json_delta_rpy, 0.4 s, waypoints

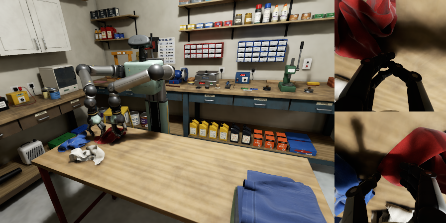R 579 -100 883, 0 0 -100, -45 90 0, 43, tips 0 -31 145, 23 30 147, 0 30 147, -23 30 147. L 545 82 903, -1 0 -100, -44 90 0, 0, tips 0 3 143, 23 1 144, 0 -14 148, -23 0 144. Base. Camera 1333 844 1463, -83 -42 -37, -43 90 -5

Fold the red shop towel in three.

{"right": {"position": {"x": 0.8, "y": -0.8, "z": -17.1}, "thumb": {"thumb_x": 0.0, "thumb_y": -0.2, "thumb_z": -0.1}, "index": {"index_x": 0.0, "index_y": 0.1, "index_z": -0.1}, "middle": {"middle_x": 0.0, "middle_y": 0.1, "middle_z": -0.1}, "ring": {"ring_x": 0.0, "ring_y": -0.2, "ring_z": -0.4}}, "left": {"position": {"x": 0.1, "y": 0.0, "z": -0.1}, "thumb": {"thumb_x": 0.0, "thumb_y": -9.7, "thumb_z": -5.1}, "index": {"index_x": 0.0, "index_y": 0.5, "index_z": 0.0}, "middle": {"middle_x": 0.0, "middle_y": 14.3, "middle_z": -5.2}, "ring": {"ring_x": 0.0, "ring_y": 1.0, "ring_z": 0.0}}, "base": {"forward": 0.1, "left": -0.4, "turn_left": 0.0}}
